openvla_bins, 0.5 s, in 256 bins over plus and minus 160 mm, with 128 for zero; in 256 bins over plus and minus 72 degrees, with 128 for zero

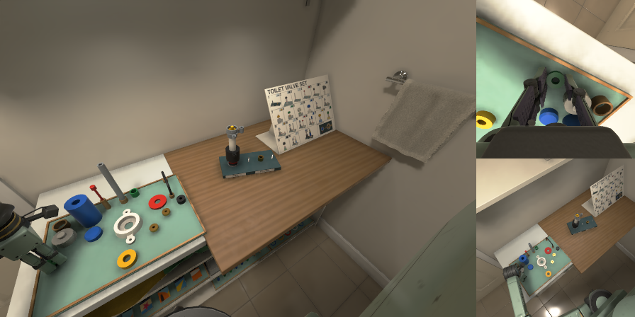R -499 265 481, 0 77 64, -85 -34 40, 31. Base. Camera 1342, 0 -76 -64

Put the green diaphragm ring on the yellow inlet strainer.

129 113 116 128 128 128 56 128 128 128
